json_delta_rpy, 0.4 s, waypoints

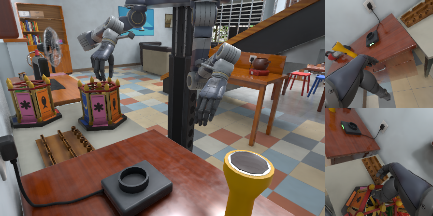R 436 -58 989, 0 0 -100, 96 29 0, 44, tips 15 18 124, 24 76 125, 6 77 125, -10 41 65, -22 39 59. L 350 379 893, 0 0 -100, -100 0 0, 96, tips 15 12 123, 21 -106 124, 4 -106 125, -13 -107 122, -28 -104 102. Base. Camera 969 647 1181, -74 -56 -37, -60 80 1

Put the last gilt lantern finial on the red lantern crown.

{"right": {"position": {"x": 15.7, "y": 44.0, "z": 15.5}, "rotation": {"roll": -0.4, "pitch": 0.0, "yaw": -14.6}, "grip": 0.62, "thumb": {"thumb_x": -0.6, "thumb_y": -8.2, "thumb_z": -0.1}, "index": {"index_x": 0.0, "index_y": 8.6, "index_z": -0.2}, "middle": {"middle_x": 0.0, "middle_y": 7.8, "middle_z": -0.2}, "ring": {"ring_x": 0.0, "ring_y": -0.1, "ring_z": 0.0}, "little": {"little_x": 1.0, "little_y": 0.1, "little_z": 0.9}}, "left": {"position": {"x": 0.3, "y": 0.6, "z": -0.4}}, "base": {"forward": -0.1, "left": 0.2, "turn_left": 0.0}}
